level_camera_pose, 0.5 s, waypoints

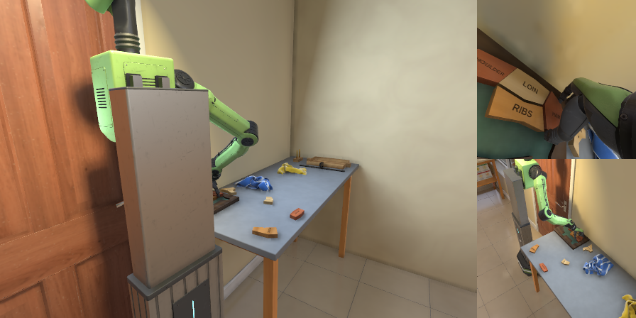R -146 498 1305, 25 94 21, -62 -1 79, 42, tips 15 10 124, 15 88 125, 6 45 63, -10 44 55. Base. Camera 1420, 0 23 97, 100 2 0
R463625576525594521438499579042t500500500i500500500m500500500r500500500 B500500500

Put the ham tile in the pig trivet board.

R463625577525594521437499578027t501522498i502478499
